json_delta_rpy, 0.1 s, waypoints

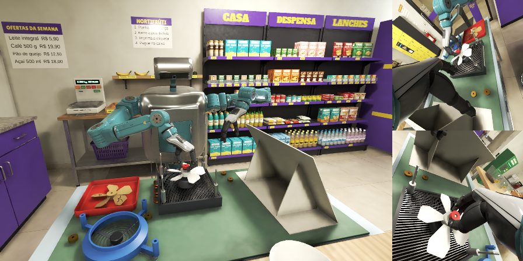R 527 -3 919, 0 0 -100, 61 79 0, 21, tips 17 28 124, 24 64 125, 6 64 125. L 418 235 995, 1 0 -100, -57 82 0, 96, tips 15 12 123, 24 -106 124, 6 -106 126. Base. Camera 1263 -117 1291, -94 20 -28, 21 98 -1

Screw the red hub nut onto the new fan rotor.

{"right": {"position": {"x": -3.4, "y": 15.1, "z": 1.5}, "rotation": {"roll": -0.4, "pitch": 0.0, "yaw": 5.3}, "grip": 0.26, "thumb": {"thumb_x": 0.1, "thumb_y": -2.4, "thumb_z": 0.1}, "index": {"index_x": 0.0, "index_y": 2.6, "index_z": 0.1}, "middle": {"middle_x": 0.0, "middle_y": 2.5, "middle_z": 0.0}}, "left": {"position": {"x": 0.2, "y": -0.1, "z": -0.1}, "rotation": {"roll": -0.1, "pitch": 0.2, "yaw": 0.5}, "thumb": {"thumb_x": -0.1, "thumb_y": 0.2, "thumb_z": 0.4}, "index": {"index_x": 0.1, "index_y": -0.4, "index_z": 0.9}, "middle": {"middle_x": 0.1, "middle_y": -0.2, "middle_z": 0.0}}, "base": {"forward": 0.3, "left": -0.1, "turn_left": 0.0}}
